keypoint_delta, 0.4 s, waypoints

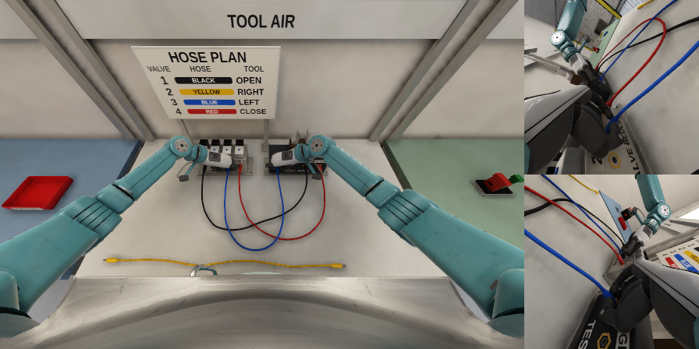R 61 576 427, -11 94 31, -99 -12 1, 3, tips 19 33 105, 19 60 109, 6 44 63. L -137 578 422, 11 94 31, -99 12 0, 3, tips 19 -34 105, 18 -60 108, 7 -45 63. Base. Head 0 56. Camera 635, 0 82 57, 100 0 0

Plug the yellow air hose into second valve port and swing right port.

R515470451526503494512501507t499495500i499507499m500499507 L465469456477502495492500507t498506501i499495499m500501510 B501500500
